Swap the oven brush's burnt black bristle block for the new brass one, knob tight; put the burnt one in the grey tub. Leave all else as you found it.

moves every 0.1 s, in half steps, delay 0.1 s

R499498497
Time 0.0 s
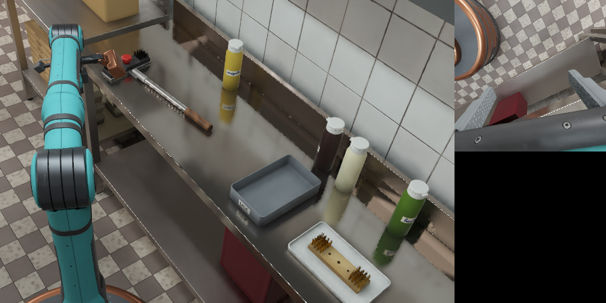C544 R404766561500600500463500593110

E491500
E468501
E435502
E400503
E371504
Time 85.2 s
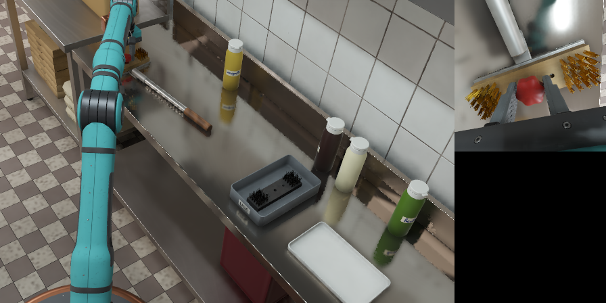C544 R428795664500600500415500447037

R499496497500640500500
R499496498500640500500
R498496498500640500500
R500496498500638500500
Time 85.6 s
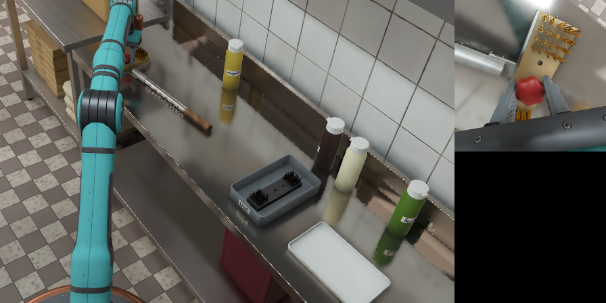C544 R427795664500600500403500526037

R499496498500638500500
R501496497500640500500
R500496497500640500500
R499496497500640500500
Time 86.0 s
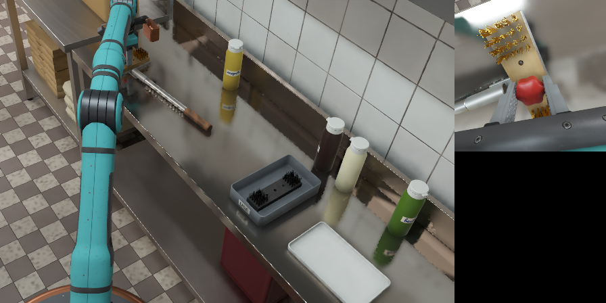C544 R428795664500600500452500588037

R499496497500640500500
R498496498500640500500
R498496496500640500500
R499496496500640500500
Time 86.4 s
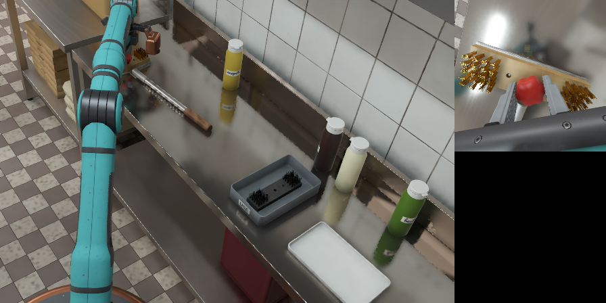C544 R428795664500600500531500595037

R498496496500612500500
R500496497500568500510
R500496497500498500500
R500496497500434500500
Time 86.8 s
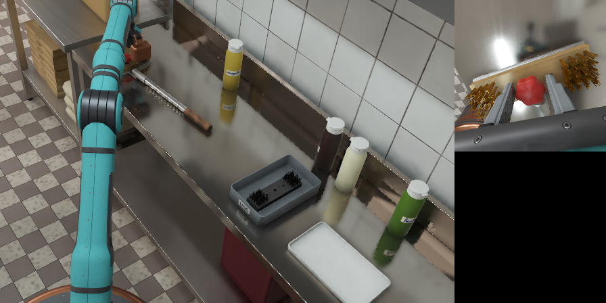C544 R428795663500600500579500561047

R498498499500386500500
R499498499500366500500
R499498498500360500500
R498496496500360500500
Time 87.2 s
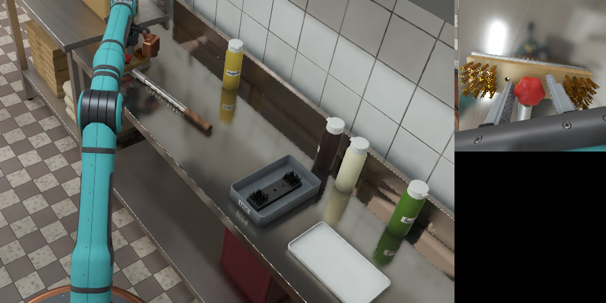C544 R428795664500600500530501595047

R499496496502360500500
R498496496502360500500
R498496498502360500500
R499496497500360500500
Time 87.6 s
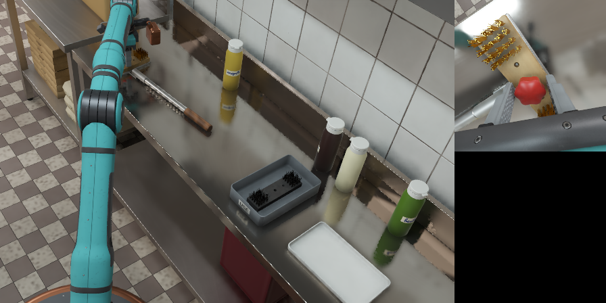C544 R428795663500600500451500587047

R498496499500360500500
R500496497500360500500
R499496498500360500500
R499496498500360500500
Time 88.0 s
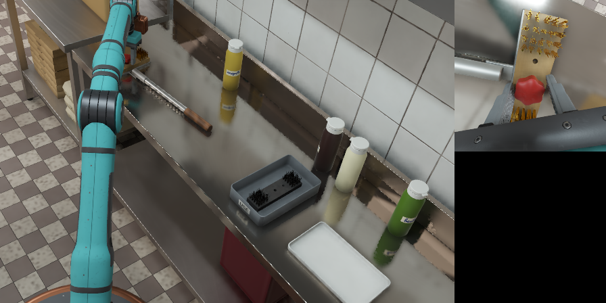C544 R427795663500600499403500523047

R500496498500360500500
R500496496500360500500
R499496496499362502500
R499496497499362502500
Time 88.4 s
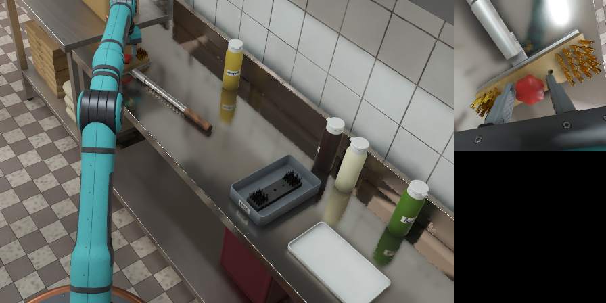C544 R428795663501600500416500445047

R498498499500362500500
R499498498500360500500
R499496498500360500500
R499496498500360500500
